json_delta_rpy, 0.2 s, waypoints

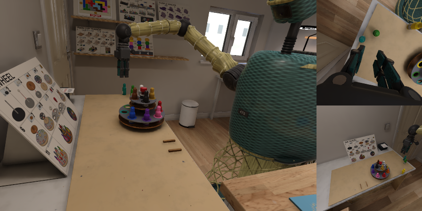R 692 -476 1040, 0 1 -100, -15 99 1, 35. Camera 883 577 1282, -36 -86 -38, -93 35 9

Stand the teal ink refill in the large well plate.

{"arm": {"position": {"x": -3.1, "y": -34.2, "z": -24.7}, "rotation": {"roll": -0.6, "pitch": -0.2, "yaw": -3.5}}}
